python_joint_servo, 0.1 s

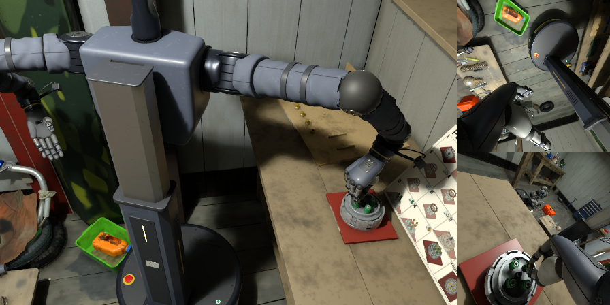R joints 57 119 -107 95 -68 81 5, 29 -606 895, 0 -1 -100, -74 67 -1, 1, tips 14 34 124, 16 56 125, 7 45 64, -10 43 57, -22 42 52. L joints 75 122 -126 118 105 -81 37, 11 377 912, -63 -77 -9, -1 -11 99, 96, tips 15 12 123, 21 -106 124, 4 -106 125, -13 -107 122, -28 -104 102. Torso joints 732. Base. Camera -802 -437 1798, 70 19 -69, 25 -97 -1
right.servo_j([0.995, 2.084, -1.859, 1.652, -1.190, 1.413, 0.093])
right.gripper.move(0.001)
right.move_thumb(0.014, 0.034, 0.124)
right.move_index(0.016, 0.056, 0.125)
right.move_middle(0.007, 0.045, 0.064)
right.move_ring(-0.010, 0.043, 0.057)
right.move_little(-0.022, 0.042, 0.052)
left.servo_j([1.316, 2.135, -2.204, 2.063, 1.841, -1.420, 0.646])
left.gripper.move(0.096)
left.move_thumb(0.015, 0.012, 0.123)
left.move_index(0.021, -0.106, 0.124)
left.move_middle(0.004, -0.106, 0.125)
left.move_ring(-0.013, -0.107, 0.122)
left.move_little(-0.028, -0.104, 0.102)
torso.move(0.732)
base.move(0.000, 0.000, 0.000)

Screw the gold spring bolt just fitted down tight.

right.servo_j([0.996, 2.079, -1.861, 1.647, -1.190, 1.411, 0.089])
right.gripper.move(0.000)
right.move_thumb(0.017, 0.052, 0.118)
right.move_index(0.019, 0.038, 0.118)
left.servo_j([1.315, 2.135, -2.203, 2.065, 1.841, -1.420, 0.648])
